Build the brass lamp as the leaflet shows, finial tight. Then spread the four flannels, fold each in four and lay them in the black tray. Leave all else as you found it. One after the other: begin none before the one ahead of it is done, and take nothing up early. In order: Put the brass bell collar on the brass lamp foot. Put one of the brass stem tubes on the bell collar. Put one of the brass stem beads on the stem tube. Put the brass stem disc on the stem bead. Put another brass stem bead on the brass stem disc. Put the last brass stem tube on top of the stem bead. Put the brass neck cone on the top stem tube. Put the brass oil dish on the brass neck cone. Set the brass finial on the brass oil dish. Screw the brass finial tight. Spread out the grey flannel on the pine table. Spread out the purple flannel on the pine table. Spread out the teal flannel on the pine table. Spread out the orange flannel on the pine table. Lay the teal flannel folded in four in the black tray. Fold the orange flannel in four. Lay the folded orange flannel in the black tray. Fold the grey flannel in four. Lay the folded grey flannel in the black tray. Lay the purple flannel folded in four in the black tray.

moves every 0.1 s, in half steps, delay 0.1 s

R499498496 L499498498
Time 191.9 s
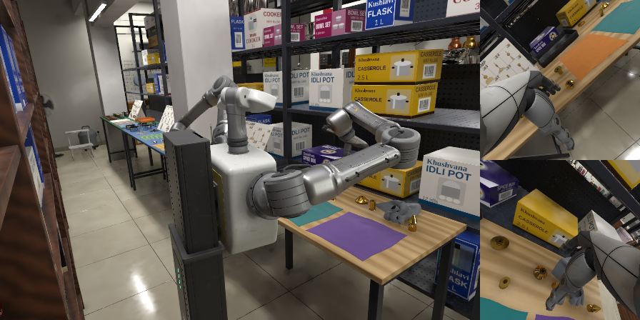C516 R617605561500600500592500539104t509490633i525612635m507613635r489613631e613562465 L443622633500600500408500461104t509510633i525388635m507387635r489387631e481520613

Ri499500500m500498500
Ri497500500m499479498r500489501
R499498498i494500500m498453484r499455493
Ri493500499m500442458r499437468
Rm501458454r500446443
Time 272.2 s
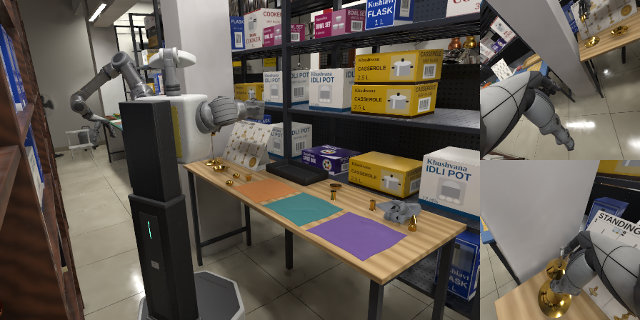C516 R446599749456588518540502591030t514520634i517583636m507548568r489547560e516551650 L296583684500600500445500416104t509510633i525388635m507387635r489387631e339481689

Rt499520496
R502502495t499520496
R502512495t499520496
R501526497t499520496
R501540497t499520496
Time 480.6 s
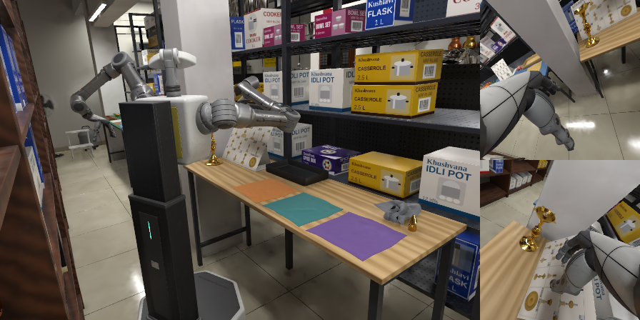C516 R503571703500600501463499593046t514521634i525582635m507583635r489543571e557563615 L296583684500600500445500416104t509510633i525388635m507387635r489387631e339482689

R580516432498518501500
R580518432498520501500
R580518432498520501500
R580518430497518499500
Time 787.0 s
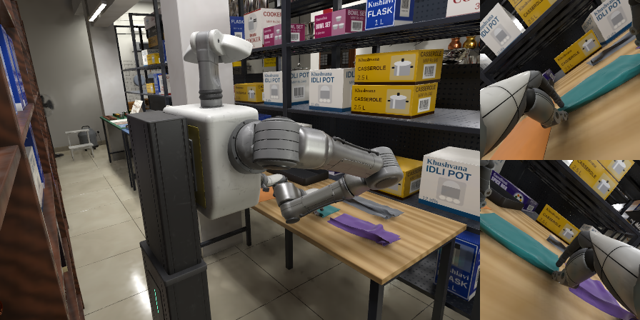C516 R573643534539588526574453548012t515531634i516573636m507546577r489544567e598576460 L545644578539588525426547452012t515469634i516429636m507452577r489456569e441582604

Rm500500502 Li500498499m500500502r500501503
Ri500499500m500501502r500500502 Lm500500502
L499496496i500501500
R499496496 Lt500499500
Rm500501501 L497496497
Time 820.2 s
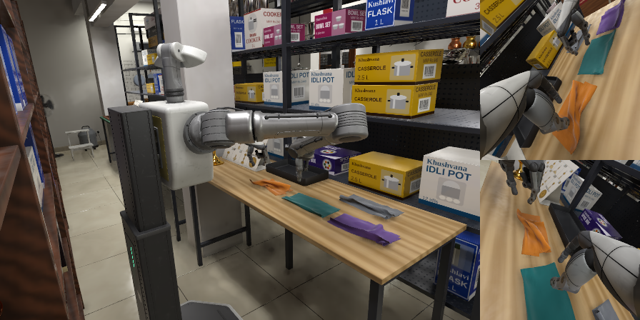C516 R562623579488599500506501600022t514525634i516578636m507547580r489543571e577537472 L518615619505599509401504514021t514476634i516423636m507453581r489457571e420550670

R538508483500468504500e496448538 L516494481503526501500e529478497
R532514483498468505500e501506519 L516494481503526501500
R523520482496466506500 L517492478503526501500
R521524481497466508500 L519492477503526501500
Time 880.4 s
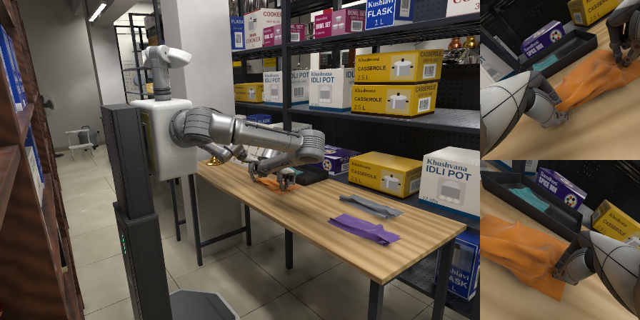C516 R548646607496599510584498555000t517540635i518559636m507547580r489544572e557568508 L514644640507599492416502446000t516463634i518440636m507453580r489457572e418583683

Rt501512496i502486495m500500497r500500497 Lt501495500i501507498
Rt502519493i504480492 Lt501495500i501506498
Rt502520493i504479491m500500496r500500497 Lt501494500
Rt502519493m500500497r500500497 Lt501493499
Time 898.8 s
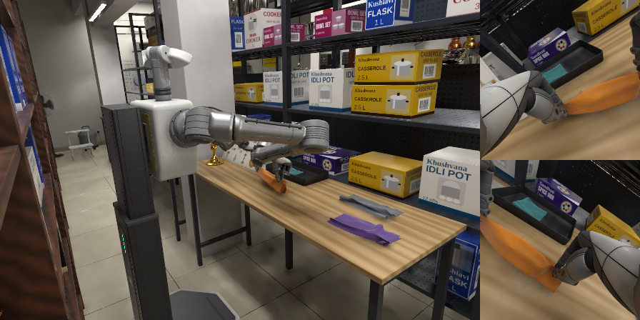C516 R541633602494599509584500554000t517541634i518557636m507549568r489546560e559560504 L516630643506599491416500446000t517458635i518443636m507452568r489453560e420573687

R488524492t502519493 L482518488t502479492
R491526495t502519493 L482518488t502479492
R497528497t502519493 L482520488t502479492
R499526498t502519493 L487518488t502479492
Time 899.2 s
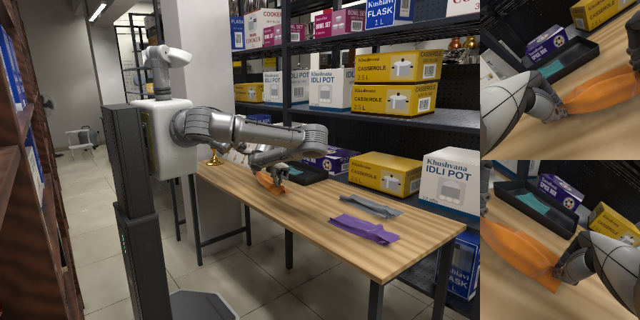C516 R540639601494599509584500554000t517541634i518557636m507549568r489546560e558564505 L512634640505599492416500446000t517458635i518443636m507452568r489453560e418577686

R500520500t502519493 L489514489t502479492
R500512500t502519493 L493508492t502479492
Rt502519493 Lt502479492
R497500499t502519493 Lt502479492
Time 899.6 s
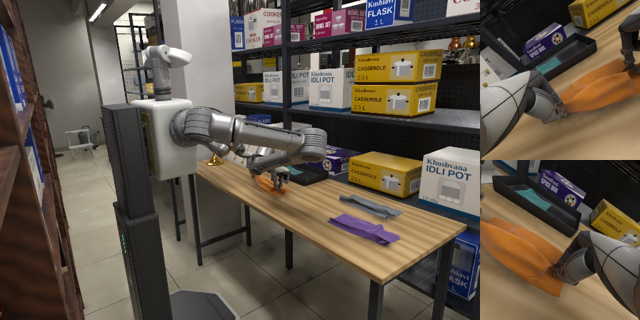C516 R540642601494599509584500555000t517541634i518557636m507549568r489546560e557566505 L511637639505599491416500446000t517458635i518443636m507452568r489453560e417579685

Rt502519493 Lt502479492
Rt502519493 Lt502479492
Rt502519493 Lt502479492
Rt501517494i503482493m500500501r500500501 Lt502479492
Rt500506497i501495497m500501503r500499504 Lt502479492
Rt498492500i499510500m500497507r500499507 Lt502479492
Rt498486500i499517500m500500508r500498509 Lt502479492
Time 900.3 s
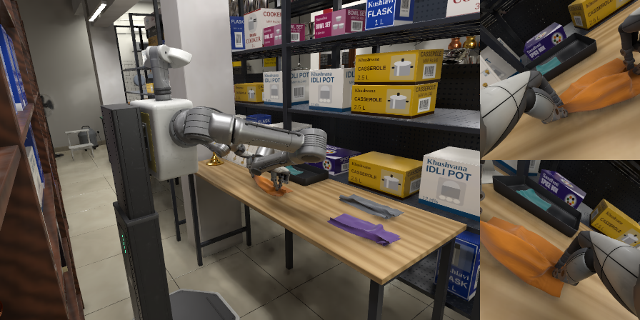C516 R540642601494599509584500555000t517541633i518558635m507549571r489545564e557567505 L511637639505599491416500446000t517458635i518443636m507452568r489453560e417579685

Rt497484501i498518500m500499509r500498507 Lt502479492
Rt499491500i499510500r500499505 Lt502479492
Rt500498500 Lt502479492
Ri500499500r500500501 Lt502479492
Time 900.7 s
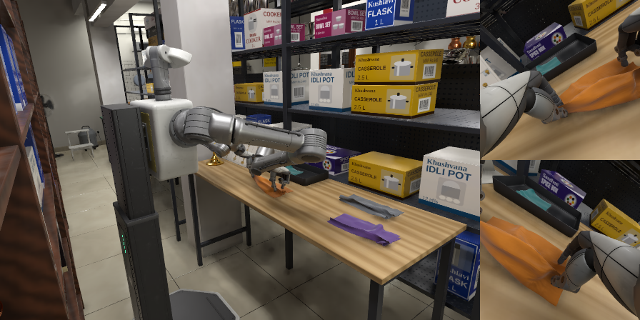C516 R540642601494599509584500555017t515527634i516574635m507548580r489544572e557567505 L511637639505599491416500446000t517458635i518443636m507452568r489453560e417579685

Ri500499500 Lt502479492
Lt502479492
Lt502479492
Lt502479492
Lt502479492
Lt502479492
Lt502479492
R499494498 Lt502479492
R500484496 Lt502479492
R506474493500498500500e506476493 Lt502479492
R513472490500492500500e508470482 Lt502479492
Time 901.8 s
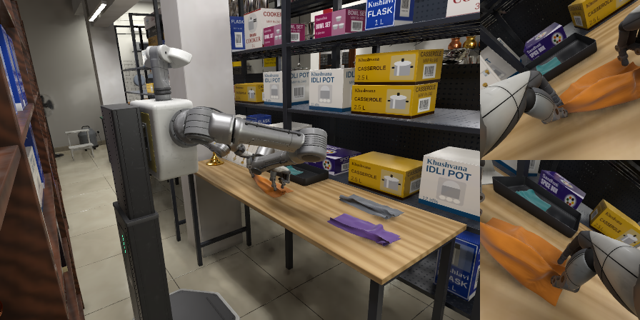C516 R540640601494599509584500555017t515528634i516574635m507548580r489544572e558564504 L511637639505599491416500446000t517458635i518443636m507452568r489453560e417579685

R518476486503482501500e508466467 Lt502479492
R523486482504474500500 Lt502479492
R529494482504470500500 Lt502479492
R529496482504468500500 Lt502479492
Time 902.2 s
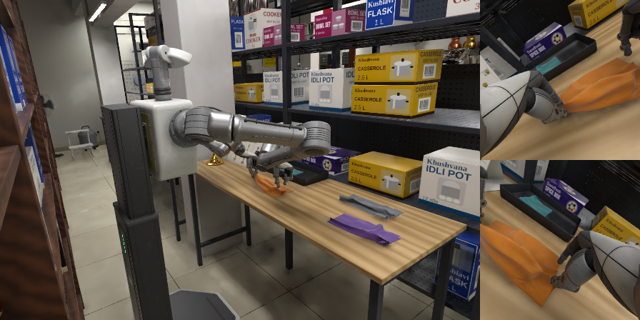C516 R545636598493599510575499567017t515528634i516574635m507548580r489544572e559558495 L511637639505599491416500446000t517458635i518443636m507452568r489453560e417579685

R529496482504466500500 Lt502479492
R532496483504466500500 Lt502479492
R530496484505468502500 Lt502479492
R529496482505468502500 Lt502479492
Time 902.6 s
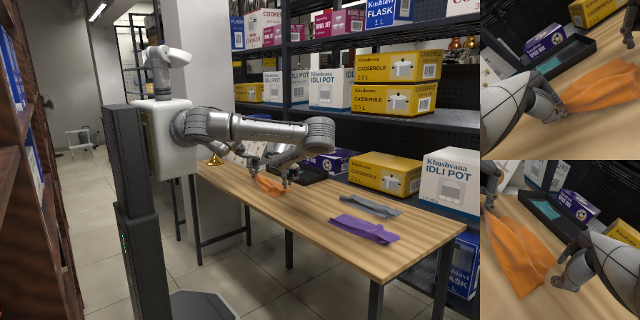C516 R552636594490599510555497583017t515528634i516574635m507548580r489544572e559552486 L511637639505599491416500446000t517458635i518443636m507452568r489453560e417579685

R529498482504468500500 Lt502479492
R528496485504468500500 Lt502479492
R528496485505468502500 Lt502479492
R528496485505468502500 Lt502479492
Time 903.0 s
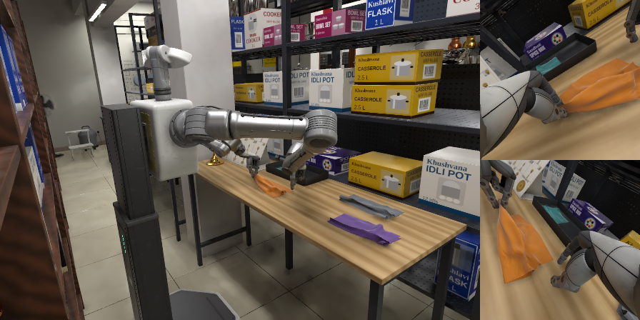C516 R558636591487599511533494594017t515528634i516574635m507548580r489544572e559545484 L511637639505599492416500446000t517458635i518443636m507452568r489453560e417579685

R526496485504470500500 Lt502479492
R521496487504478499500 Lt502479492
R512496491502486499500 Lt502479492
Lt502479492
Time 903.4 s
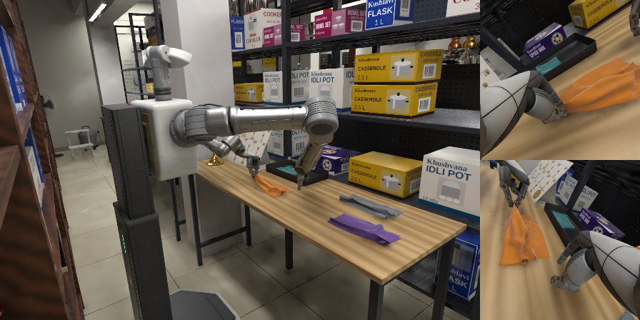C516 R564635588484598511514491599017t515528634i516574635m507548580r489544572e560537487 L511637639505599491416500446000t517458635i518443636m507452568r489453560e417579685

Lt502479492
Lt502479492
Lt502479492
Lt502479492
Lt502479492
R492498501498506501500 Lt502479492
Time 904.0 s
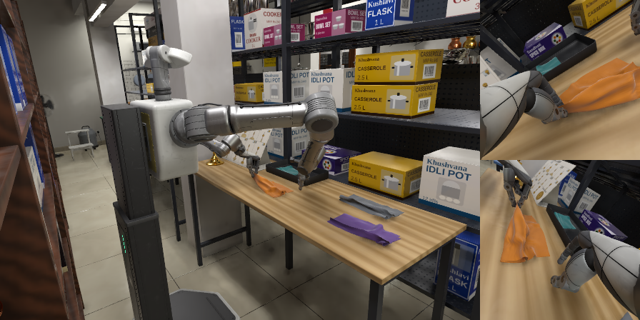C516 R564635588484598511512491599017t515528634i516574635m507548580r489544572e560536488 L511637639505599491416500446000t517458635i518443636m507452568r489453560e417579685

R484498504498514501500 Lt502479492
R477498507497524499500 Lt502479492
R471498507496532500500e497550477 Lt502479492e504500499
R468498506496534500500e497550486 Lt502479492
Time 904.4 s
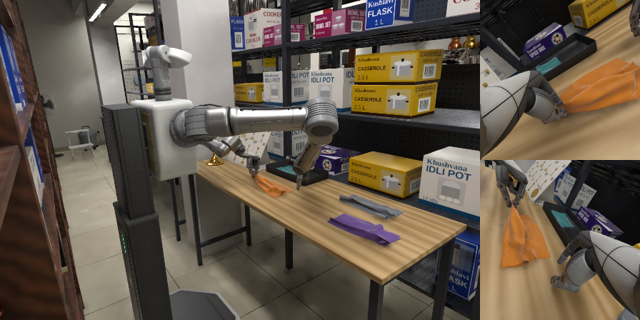C516 R560635589485598511526493596017t515528634i516574635m507548580r489544572e559544483 L511637639505599491416500446000t517458635i518443636m507452568r489453560e417579685

R467498509497534499500e497544493 Lt502479492
R465498510497534497500e498542507 Lt502479492
R465500510495534498500 Lt502479492
R465500510496534500500 Lt502479492
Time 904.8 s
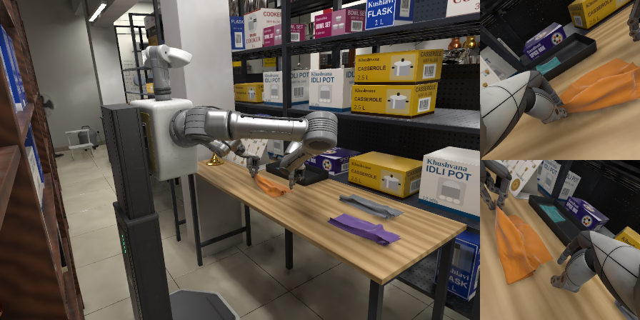C516 R553635591489599511550496586017t515528634i516574635m507548580r489544572e559553483 L511637639505599491416500446000t517458635i518443636m507452568r489453560e417579685

R468498511496534500500 Lt502479492
R467498509496534500500 Lt502479492
R467498509495534498500 Lt502479492
R467500509495534498500 Lt502479492
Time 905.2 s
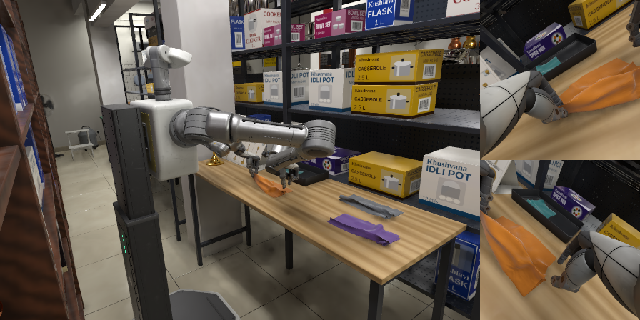C516 R547635593492599511571499570017t515528634i516574635m507548580r489544572e559559490 L511637639505599492416500446000t517458635i518443636m507452568r489453560e417579685

R470504510496530500500e499522552 Lt502479492
R477518507496522500500 Lt502479492
R484530504497510499500 Lt502479492
R490532502499504498500 Lt502479492
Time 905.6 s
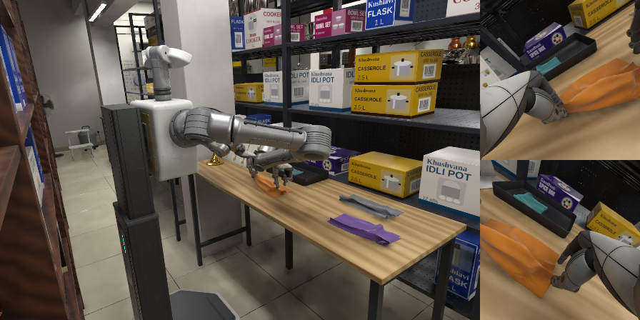C516 R541638595494599509583500555017t515528634i516574635m507548580r489544572e558565498 L511637639505599491416500446000t517458635i518443636m507452568r489453560e417579685

R494524500 Lt502479492
R496514500 Lt502479492
Lt502479492
Lt502479492
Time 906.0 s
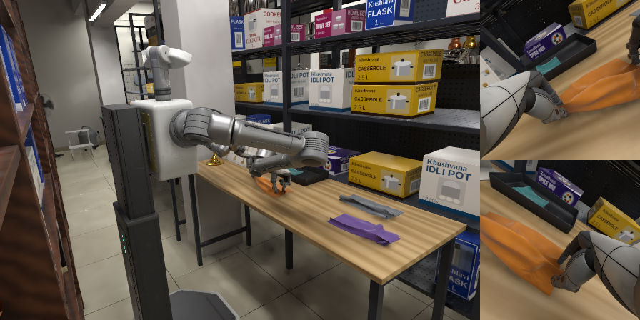C516 R540642596495599509584500554017t515528634i516574635m507548580r489544572e557568499 L511637639505599491416500446000t517458635i518443636m507452568r489453560e417579685

Lt502479492
Rt500501500i500499500 Lt502479492
Rt501505500i500495500 Lt502479492
Lt502479492
Rt501504500i500495500 Lt502479492
Rt500504500i500495500 Lt502479492
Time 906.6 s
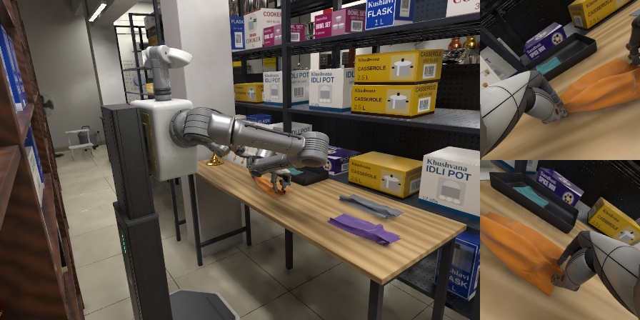C516 R540642596495599509584500554010t515532634i516570636m507548580r489544572e557568499 L511637639505599491416500446000t517458635i518443636m507452568r489453560e417579685

Rt500504500i500495500 Lt502479492
Rt501504500i501495500 Lt502479492
Rt501504500i501494500 Lt502479492
Rt501504500i501495500 Lt502479492
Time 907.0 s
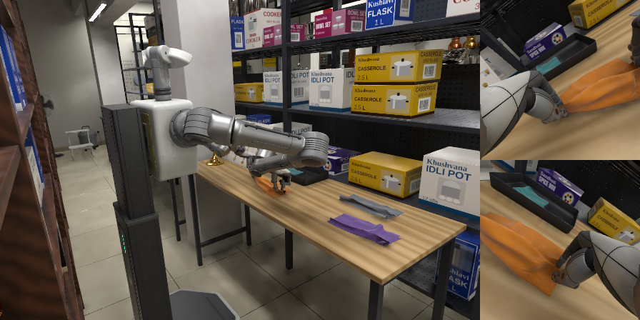C516 R540642596495599509584500554003t516536634i517564636m507548580r489544572e557568499 L511637639505599491416500446000t517458635i518443636m507452568r489453560e417579685

Rt500504500i500494500 Lt502479492
Rt500504500i500494500 Lt502479492
Rt501504500i501494499 Lt502479492
Rt501504500i501494498 Lt502479492
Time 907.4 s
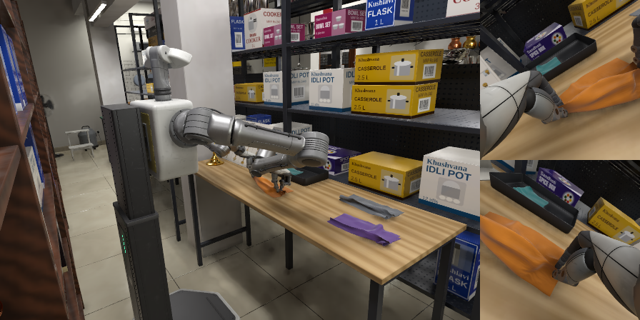C516 R540642596495599509584500554000t517540634i518558636m507548580r489544572e557568499 L511637639505599491416500446000t517458635i518443636m507452568r489453560e417579685

Rt501505500i501494498 Lt502479492
Rt501506500 Lt502479492
Rt501508498i501492498r500500499 Lt502479492
Rt502516494i503484494m500500497r500500497 Lt502479492
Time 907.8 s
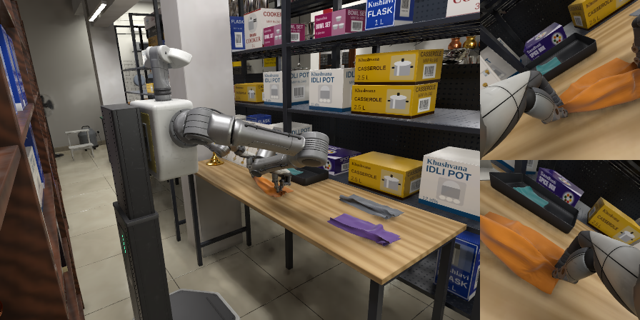C516 R540642596495599509584500554000t517541636i518558636m507548580r489544572e557568499 L511637639505599491416500446000t517458635i518443636m507452568r489453560e417579685

Rt502522491i504477491 Lt502479492
Rt503523491m500500497r500500497 Lt502479492
Rt502523492m500500497r500500497 Lt502479492
Rt503524491m500500497r500500497 Lt502479492
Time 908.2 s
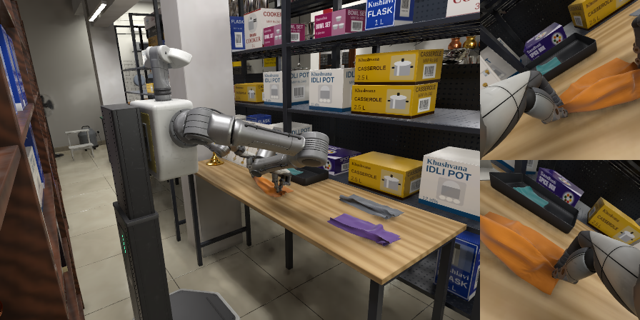C516 R540642596495599509584500554000t517540635i519556636m507548577r489544568e557568499 L511637639505599491416500446000t517458635i518443636m507452568r489453560e417579685

Rt503524491m500500497r500500497 Lt502479492
Rt503524491i503479491m500500497r500501497 Lt502479492
Rt503524491m500500497r500501497 Lt502479492
Rt503524491m500500497r500501497 Lt502479492
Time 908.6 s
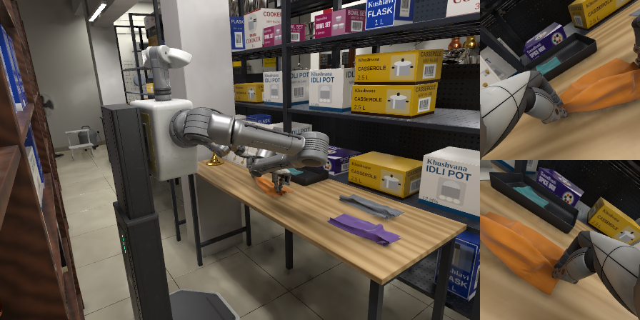C516 R540642596495599509584500554000t517540635i519556636m507548573r489544564e557568499 L511637639505599491416500446000t517458635i518443636m507452568r489453560e417579685

Rt503523491m500500497r500501497 Lt502479492
Rt503523491m500500497 Lt502479492
R497494497t503523491m500501498r500501498 L497494499t502479492
R495486498t503523492m500501498 L497490497t502479492
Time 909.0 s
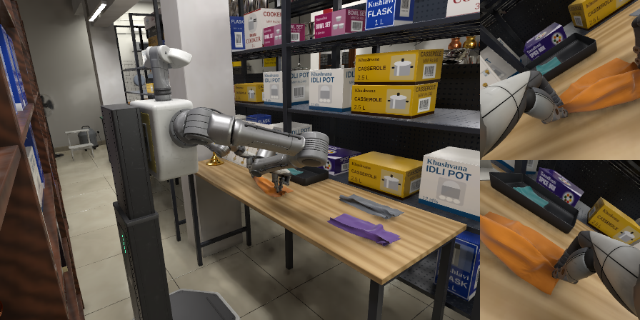C516 R540642596495599509584500554000t517541635i519556636m507548569r489546561e557568499 L511637639505599491416500446000t517458635i518443636m507452568r489453560e417579685

R495478498t503523492 L496484495t502479492
R492474497t503523492e505480502 L496480495t502479492
R490472496t503523491 L494478496t502479492
R490472497t503523491 L494478496t502479492
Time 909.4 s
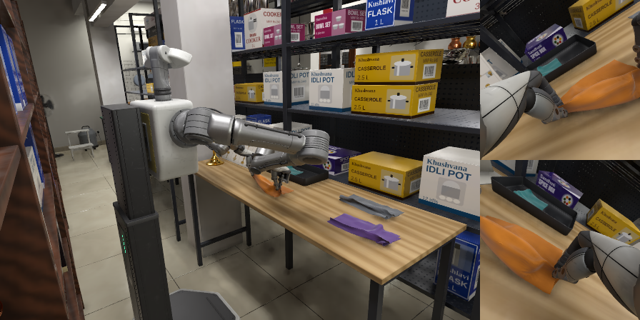C516 R539638595495599509584499554000t517541635i519556636m507549567r489546560e558565499 L510633638505599491416500446000t517458635i518443636m507452568r489453560e417577686

R492472497t503523491 L496478495t502479492
R492472497t503523492 L496478495t502479492
R492472497t503523492 L494478496t502479492e504482505
R494470496t503523492 L495478498t502479492
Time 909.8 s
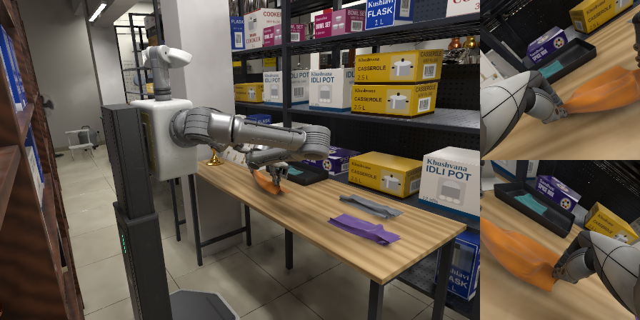C516 R537632595495599509584500554000t517541635i519556636m507549567r489546560e559562499 L510629638505599491416500446000t517458635i518443636m507452568r489453560e418574687

R494470496t503523491 L497478497t502479492
R494472496t503523491 L496478495t502479492
R496472495t503523491e504476500 L496478495t502479492
R496472495t503523491 L497478497t502479492
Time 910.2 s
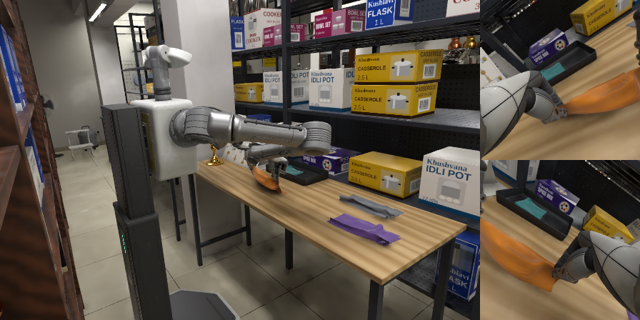C516 R537626594495599509584499554000t517541635i519556636m507549567r489546560e559557498 L509624637505599491416500446000t517458635i518443636m507452568r489453560e418571688

R495474498498500501500t503523491 L497482497t502479492
R495482498t503523491 L497486497t502479492
R497490499t503523492 L497492499t502479492
Rt503523492 Lt502479492
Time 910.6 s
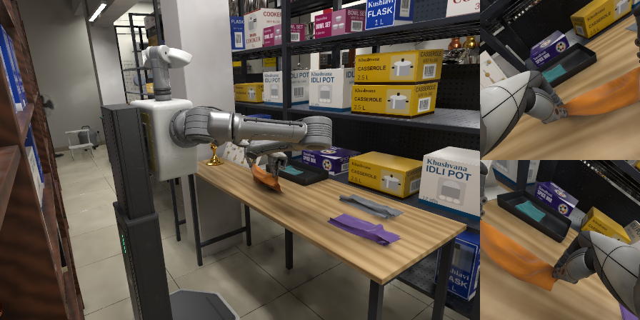C516 R536621594494599508584500554000t517541635i519556636m507549567r489546560e560555499 L508621637505599491416500446000t517458635i518443636m507452568r489453560e418570688

R499498498t503523492 Lt502479492
Rt503523491 Lt502479492
Rt503523491 Lt502479492
Rt503523491 Lt502479492
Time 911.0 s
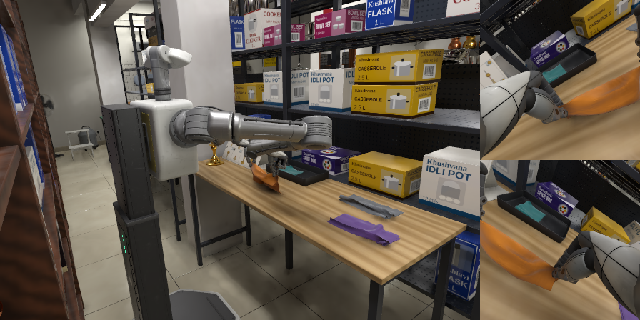C516 R536621594494599508584500554000t517541635i519556636m507549567r489546560e560554499 L508621637505599491416500446000t517458635i518443636m507452568r489453560e418570688

Rt503523491 Lt502479492
R499498498t503523491 Lt502479492
R503494501t503523491 L503492501t502479492
R507486506t503523492 L508486503t502479492
R512480508t503523492 L514480507t502479492
R517476510t503523492 L519476510t502479492
R520474512t503523491 L520472512t502479492
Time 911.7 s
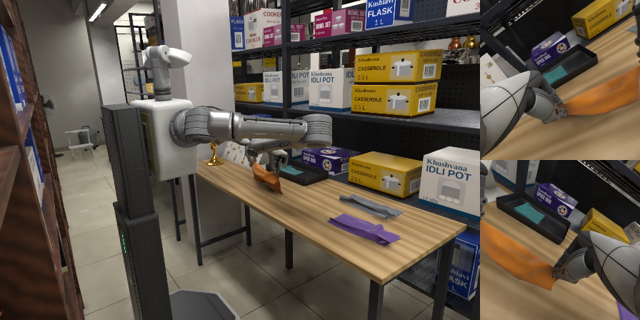C516 R538618596494599508584500554000t517541635i519556636m507549567r489546560e560552499 L511618639505600492416500446000t517458635i518443636m507452568r489453560e420567688

R520472513502500499500t503523491 L520472512t502479492
R520472513t503523491 L521472511t502479492e514474503
R518472512t503523491 L521474509t502479492
R514478509t503523491 L516476509t502479492
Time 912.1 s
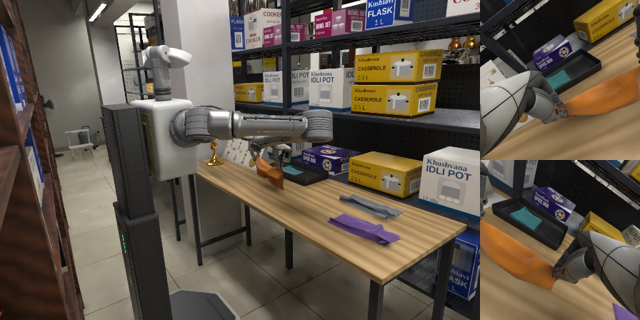C516 R543613599494599509584500554000t517541635i519556636m507549567r489546560e560547500 L516613641505599491416500446000t517458635i518443636m507452568r489453560e423562689

R509484507t503523491 L511482506t502479492
R504490505t503523491e500490506 Lt502479492
Rt503523492e500490506 L499496498t502479492
Rt503523492 Lt503479492
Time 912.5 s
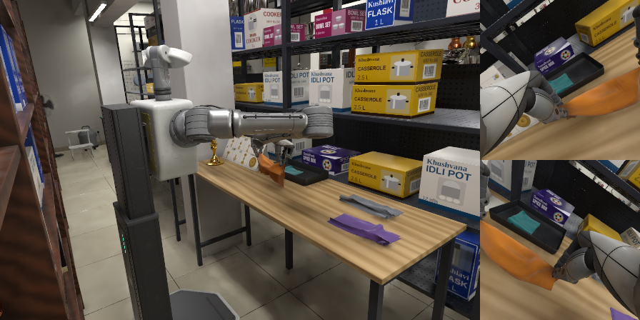C516 R545610601494599509584500554000t517541635i519556636m507549567r489546560e561545500 L518610643505599491416500446000t517458635i518443636m507452568r489453560e423561689

Rt503523492 Lt503479492
R499498498t503523491 Lt503479492
Rt503523491 Lt503479492
Rt503523491 Lt503479492
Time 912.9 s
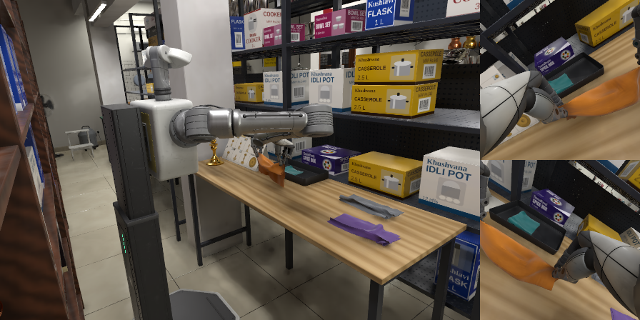C516 R545610601494599509584500554000t517541635i519556636m507549567r489546560e561545500 L518610642505599491416500446000t517458635i518443636m507452568r489453560e423561689

Rt503523491 Lt503479492
R508498503t503523491 L509498505t503479492
R523498515t503523491 L524498516t503479492
R503498501t503523491 L503498503t503479492
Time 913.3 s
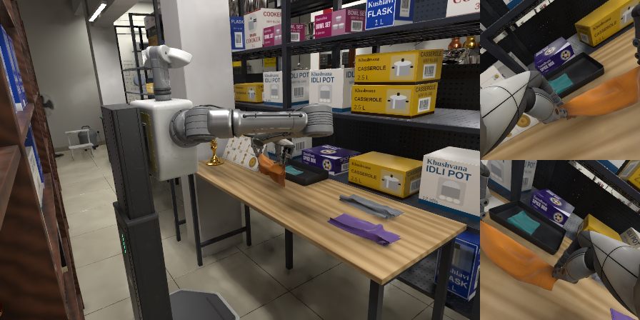C516 R547610601494599509584500554000t517541635i519556636m507549567r489546560e561545501 L520610644505600492416500446000t517458635i518443636m507452568r489453560e424561689

R459498471t503523492 L459498471t503479492
R468498478t503523492 L468496478t503479492
R526496518t503523492 L526496516t503479492e514492499
R529500519t503523491 L528500517t503479492
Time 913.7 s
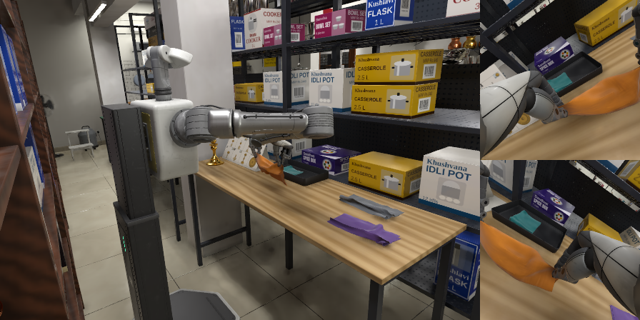C516 R544610600495599509584499554000t517541635i519556636m507549567r489546560e561545500 L517609642506599492416500446000t517458635i518443636m507452568r489453560e424561689

R476502482t503523491e500496496 L476502484t503479492
R470498479t503523491e500498496 L471498481t503479492
R520492513t503523491e500498511 L520494513t503479492
R526498516t503523491 L526496516t503479492
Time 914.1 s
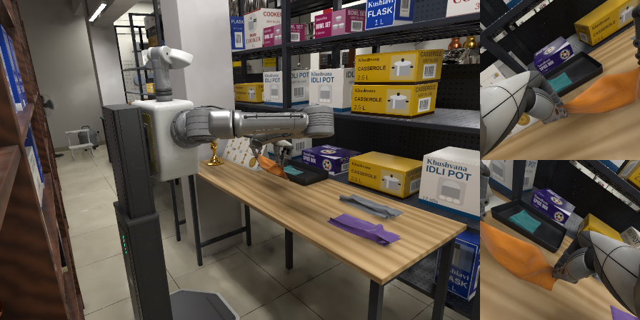C516 R544610600495599509584500554000t517541635i519556636m507549567r489546560e561545500 L517610642506599492416500446000t517458635i518443636m507452568r489453560e424561689

R476502484t503523491 L476502484t503479492
R462500474t503523491 L463502476t503479492
R494494496t503523492 L494496496t503479492
R517498510t503523492 L516496509t503479492
